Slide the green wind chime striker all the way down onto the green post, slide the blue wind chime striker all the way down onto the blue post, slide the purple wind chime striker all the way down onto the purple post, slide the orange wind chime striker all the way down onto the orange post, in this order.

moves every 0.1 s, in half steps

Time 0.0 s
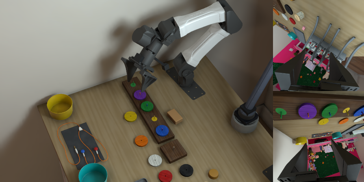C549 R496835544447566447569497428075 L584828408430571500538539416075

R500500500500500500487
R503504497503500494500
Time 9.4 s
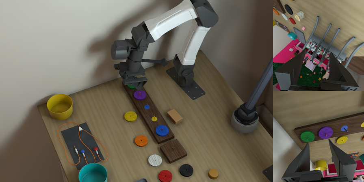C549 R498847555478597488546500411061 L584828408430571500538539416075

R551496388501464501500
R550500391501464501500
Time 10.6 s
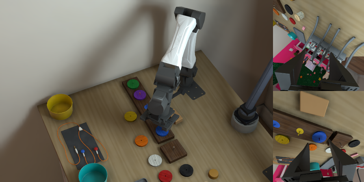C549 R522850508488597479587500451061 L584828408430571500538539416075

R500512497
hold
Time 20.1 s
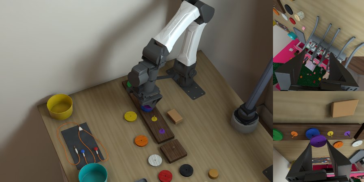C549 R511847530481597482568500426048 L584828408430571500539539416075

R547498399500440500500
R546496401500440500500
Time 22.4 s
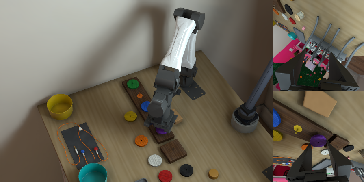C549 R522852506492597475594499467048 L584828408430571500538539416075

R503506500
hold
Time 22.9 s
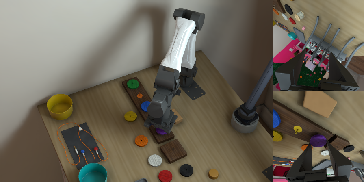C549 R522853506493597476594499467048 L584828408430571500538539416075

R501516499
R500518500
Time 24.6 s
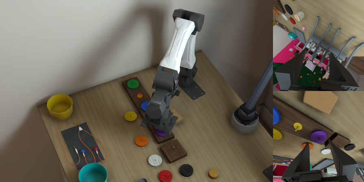C549 R519851504492597476594499465062 L584828408430571500538539416075

R405486458499526501500
R400512460501526501500
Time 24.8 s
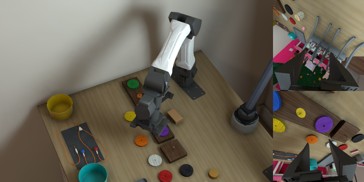C549 R509850500489596475590500457062 L584828408430571500538539416075

R424532476503520500500
R455536491503512500500
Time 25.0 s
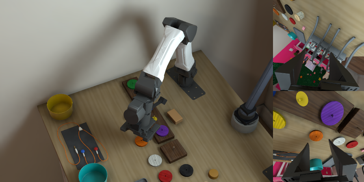C549 R503853498487597477588500452062 L584828408430571500538539416075

R480526500501506499500
R492514500
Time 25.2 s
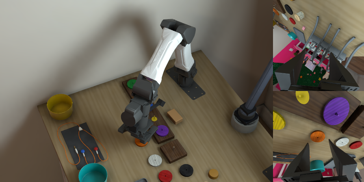C549 R502855498488597478587500451062 L584828408430571500538539416075

hold
hold
hold
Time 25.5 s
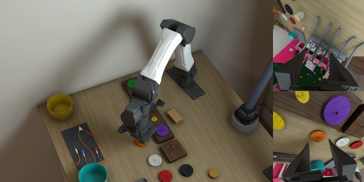C549 R501855498487597477587500451062 L584828408430571500538539416075

R500518503
R501528504
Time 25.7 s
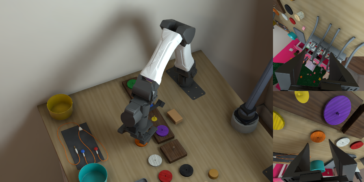C549 R502856498487597477587500451062 L584828408430571500538539416075

R500532506500502500500
R500530503500502500494
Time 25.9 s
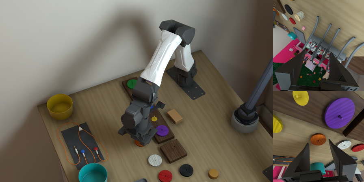C549 R502859498487597477587500451061 L584828408430571500538539416075

R499524501
R499518501500502500460
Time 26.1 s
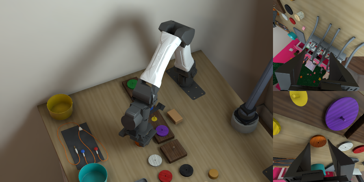C549 R502861498487596477587500451049 L584828408430571500538539416075

R499510501500502500460
R497506503500502500490
R499502501500500500490
R497496500500500500490
R499486499
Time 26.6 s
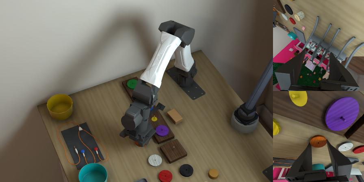C549 R502861498487596477587500450049 L584828408430571500538539416075

R499472501500502500500
R498448516499508501500
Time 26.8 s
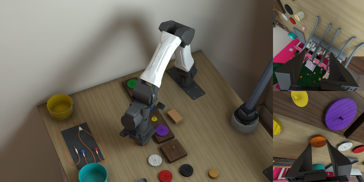C549 R502859498488597478587500450049 L584828408430571500538539416075

R501430535499516501500
R499436568499528501500
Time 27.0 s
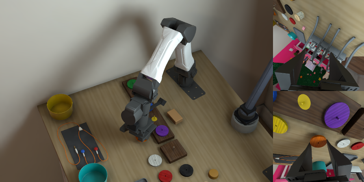C549 R502853501487597478585500447049 L584828408430571500539539416075

R495456596500540500500
R497476619501548499500
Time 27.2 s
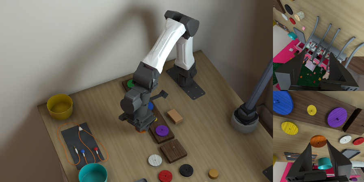C549 R502849509484596479578500437049 L584828408430571500538539416075

R500488624501550499500
R503494625503548500500
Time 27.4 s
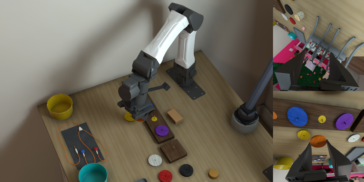C549 R501847520481597483567500425049 L584828408430571500538539416075

R502498626501548501500
R502502623500546500500
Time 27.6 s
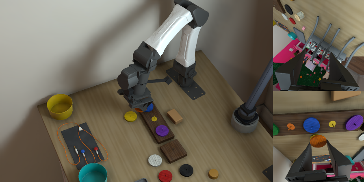C549 R501847532478597487554501416049 L584828408430571500538539416075

R502504615500542500500
R499506592500536500500
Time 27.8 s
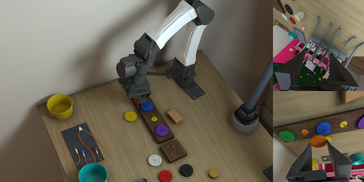C549 R501847543476597490541501409049 L584828408430571500539539416075

R497508561499526499500
R498508538499516499500
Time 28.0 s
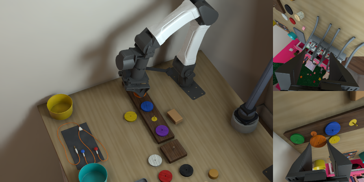C549 R500848550475596492533500406049 L584828408430571500538539416075

R500508520
R500508508500502500500
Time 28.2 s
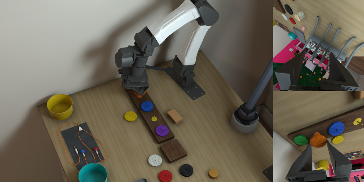C549 R500849552475597492530500405049 L584828408430571500538539416075

R500508503
R500506500
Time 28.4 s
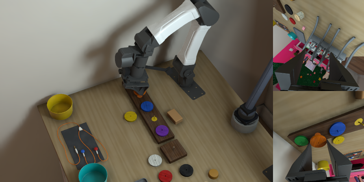C549 R500849552475597493530500404049 L584828408430571500539539416075

hold
hold
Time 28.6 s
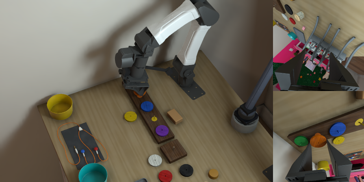C549 R500849552475597493530500405049 L584828408430571500538539416075

hold
R500506500
R500508500
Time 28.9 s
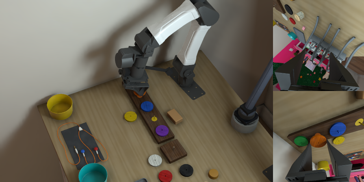C549 R500850552475597493530500405049 L584828408430571500538539416075

R500510500
R500510500
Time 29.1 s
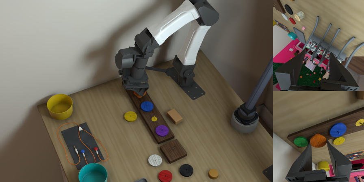C549 R501851552475597493530500405049 L584828408430571500538539416075

R500510500
R501510499
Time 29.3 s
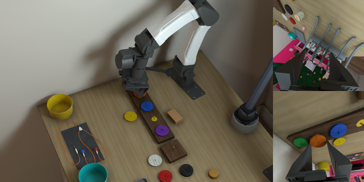C549 R501851552475597492530500405049 L584828408430571500538539416075

R500510503
R500510506500502500500
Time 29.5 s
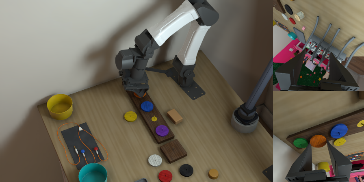C549 R501852552475597493530500404049 L584828408430571500538539416075

R500508500
R502508496501498499500
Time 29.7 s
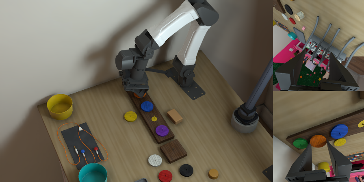C549 R500853552475597493530500404049 L584828408430571500538539416075

hold
hold
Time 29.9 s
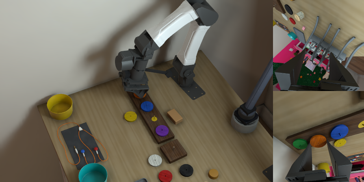C549 R501853552475597493530501405049 L584828408430571500538539416075

hold
R500508500
R500514500
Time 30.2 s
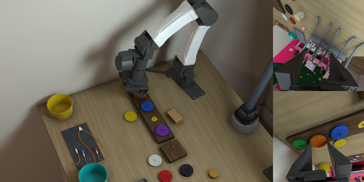C549 R500853552475597493530500405049 L584828408430571500538539416075

R503518500500498500500
R503518500
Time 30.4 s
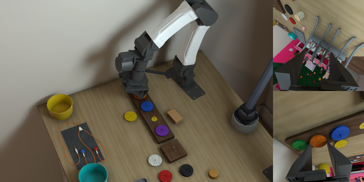C549 R501855552475597493530500405049 L584828408430571500538539416075

R503516497
R501512499
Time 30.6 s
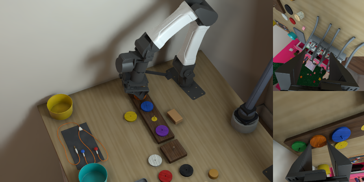C549 R501856552475597493530501405049 L584828408430571500538539416075

R501508499
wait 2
R501506499500500500513
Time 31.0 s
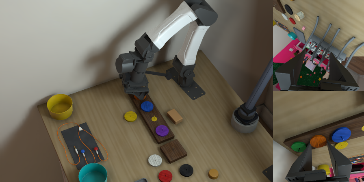C549 R501856552475597493530501405049 L584828408430571500538539416075

R501504499
R500500497
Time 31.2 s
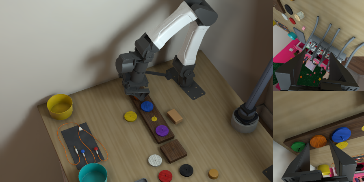C549 R501856552475597493530501405062 L584828408430571500538539416075

R497496497
R497482497
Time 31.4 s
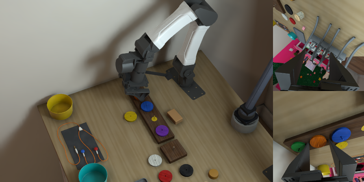C549 R501856552475597493530500405062 L584828408430571500538539416075

R496462496
R497438497499500501500
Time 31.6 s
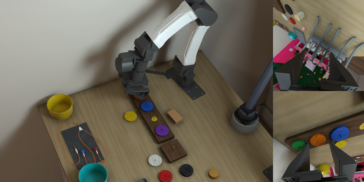C549 R501853552476597493531501405062 L584828408430571500538539416075

R497418497
R501408499
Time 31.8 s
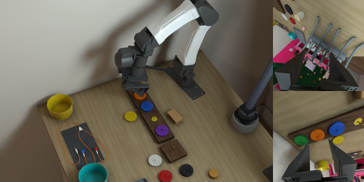C549 R500846551475597492531500405062 L584828408430571500538539416075

R501408501
R504426502
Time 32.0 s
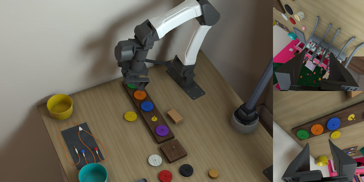C549 R500838552475597492530500405062 L584828408430571500538539416075

R503448500
R503472500
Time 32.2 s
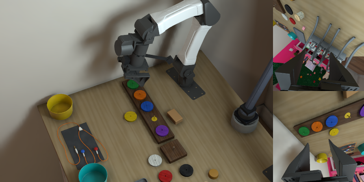C549 R500833552475597493530500405062 L584828408430571500538539416075

hold
hold
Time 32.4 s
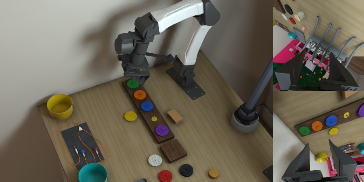C549 R501832552475597493531500405062 L584828408430571500538539416075

hold
hold
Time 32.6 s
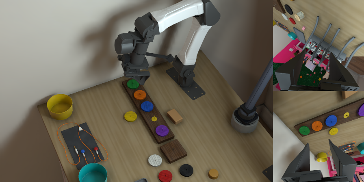C549 R501832552475597493530500405062 L584828408430571500538539416075

hold
hold
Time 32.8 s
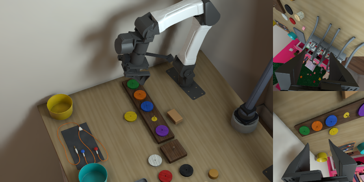C549 R501832552475597492530500405062 L584828408430571500538539416075

hold
hold
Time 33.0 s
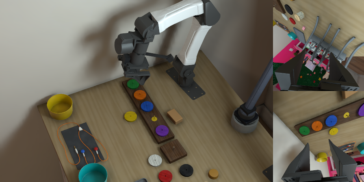C549 R501832552475597492530500405062 L584828408430571500538539416075

done
